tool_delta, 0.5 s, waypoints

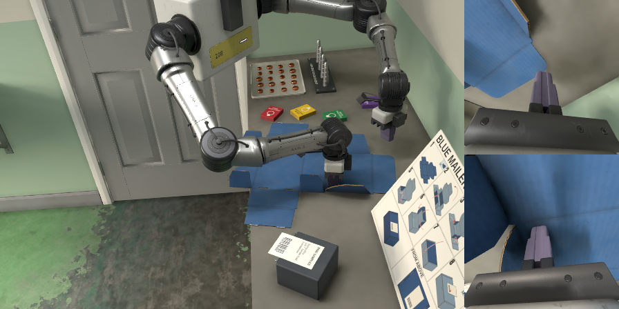R 205 941 1097, 0 100 0, 21 0 98, 0. L 386 873 1217, 0 100 0, 86 0 51, 0. Base. Camera 1776, -6 59 80, 99 11 0

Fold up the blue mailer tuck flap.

R500501507500500500500 L453508520500499545500 B500500500
